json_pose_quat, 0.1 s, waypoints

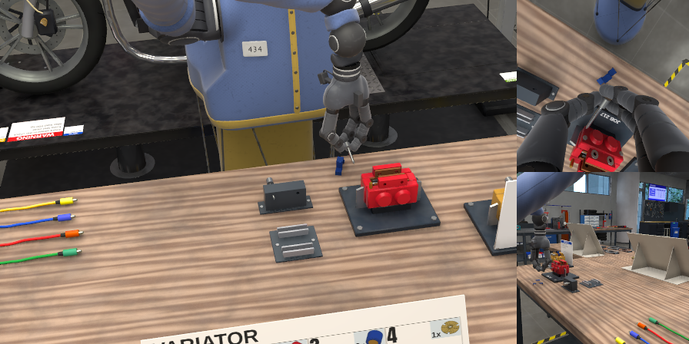R 534 94 92, -1 -1 -100, -42 91 -1, 0, tips 0 -12 176, 15 3 175, -15 17 179. Camera 1875 -270 1034, -80 9 -59, 16 99 -6
{"arm": {"position": [0.534, 0.094, 0.092], "rotation": [0.005, 0.216, -0.976, 0.004], "gripper": 0.000, "thumb": [0.000, -0.012, 0.176], "index": [0.015, 0.003, 0.175], "middle": [-0.015, 0.017, 0.179]}}

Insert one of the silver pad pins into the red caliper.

{"arm": {"position": [0.548, 0.158, 0.099], "rotation": [-0.002, 0.206, -0.979, -0.002], "thumb": [0.000, -0.004, 0.173], "index": [0.015, 0.002, 0.174], "middle": [-0.015, 0.003, 0.173]}}
